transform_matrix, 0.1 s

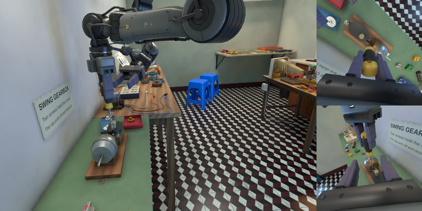R 260 -19 235, 32 91 -26, 94 -33 1, 52. L 295 85 230, 1 0 -100, -52 85 0, 30. Base. Camera 120 704 409, 1 -94 -35, -100 1 -4
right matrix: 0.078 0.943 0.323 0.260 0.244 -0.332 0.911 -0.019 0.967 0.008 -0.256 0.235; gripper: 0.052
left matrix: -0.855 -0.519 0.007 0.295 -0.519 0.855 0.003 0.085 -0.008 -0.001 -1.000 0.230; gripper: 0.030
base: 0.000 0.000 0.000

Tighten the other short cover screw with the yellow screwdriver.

left matrix: -0.548 -0.836 0.005 0.295 -0.836 0.548 0.006 0.085 -0.008 -0.001 -1.000 0.230; gripper: 0.000
